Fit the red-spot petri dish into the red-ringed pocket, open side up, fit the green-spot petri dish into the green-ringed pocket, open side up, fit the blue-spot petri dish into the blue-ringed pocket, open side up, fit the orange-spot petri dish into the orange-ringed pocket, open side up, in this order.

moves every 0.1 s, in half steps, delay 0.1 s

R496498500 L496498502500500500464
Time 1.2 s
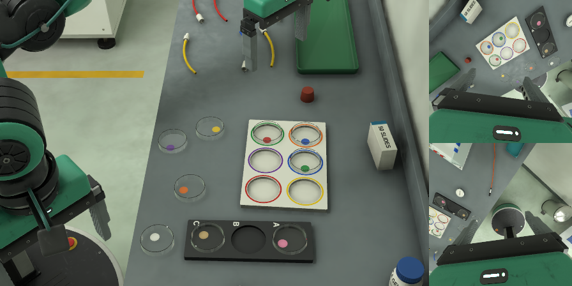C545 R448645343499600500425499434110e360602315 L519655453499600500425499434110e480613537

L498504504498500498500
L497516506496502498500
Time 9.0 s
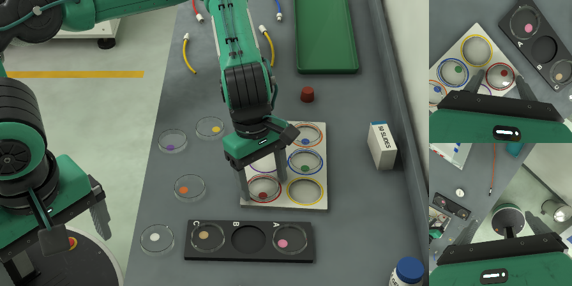C545 R448645343499600500425499434110e360601315 L512713427513597479416500447074e490658530

L517462514500500498500
L537458530
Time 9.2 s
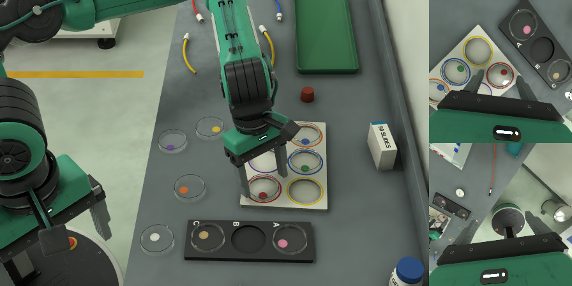C545 R448645343499600500425499434110e360601315 L513709428513597479416500446074e489656531

L557470545
L569486554
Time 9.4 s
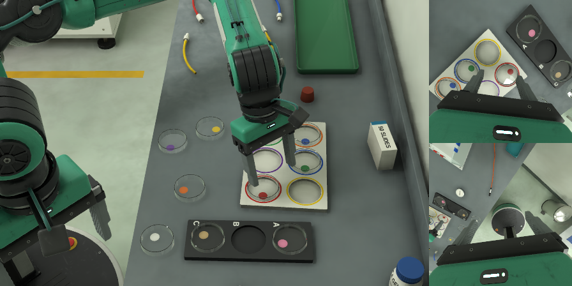C545 R448645343499600500425499434110e360601315 L520706433513597479416500446074e488651534

L569498554
L559506549
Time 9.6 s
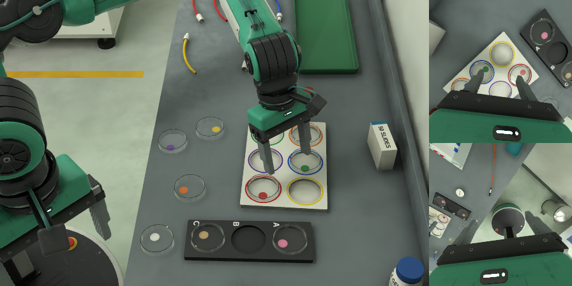C545 R448645343499600500425499434110e360601315 L527706439513597479415500447074e486646537

L539512532
L520514518
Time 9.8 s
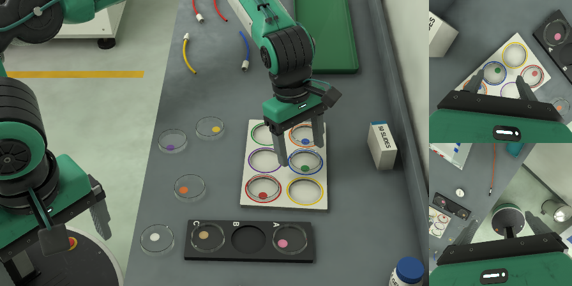C545 R448645343499600500425499434110e360601315 L532707442513597479416500447074e485644538

L507510507
hold
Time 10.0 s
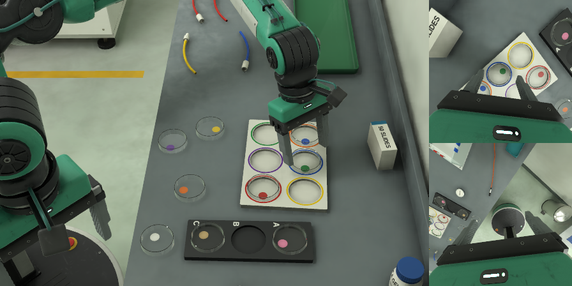C545 R448645343499600500425499434110e360602315 L534709443513597479416500446074e485644538

hold
hold
hold
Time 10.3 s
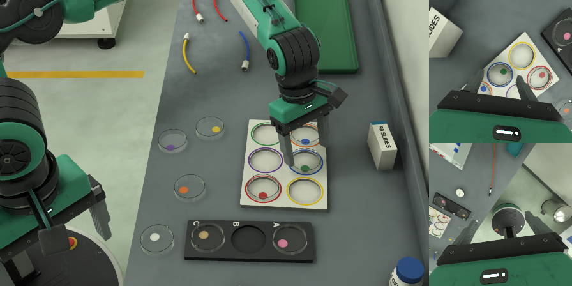C545 R448645343499600500425499434110e360601315 L533709443513597479416500446074e485644538

L496504500498500500500
L496514500
L498518500
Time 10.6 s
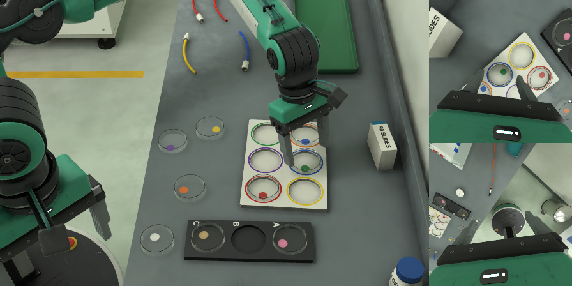C545 R448645343499600500425499434110e360601315 L533710443513597479416500446074e485644538

L498516500
L498512502
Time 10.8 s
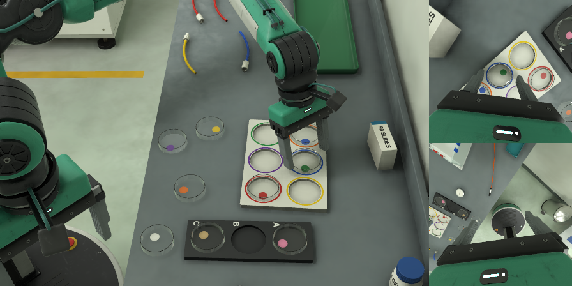C545 R448645343499600500425499434110e360601315 L533712443513597478416499446074e486645538

L496506502
hold
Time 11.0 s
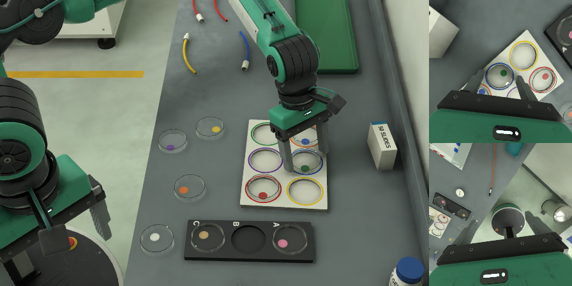C545 R448645343499600500425499434110e360601315 L533713443513597478416499446074e486645538

hold
L498496500500500500481
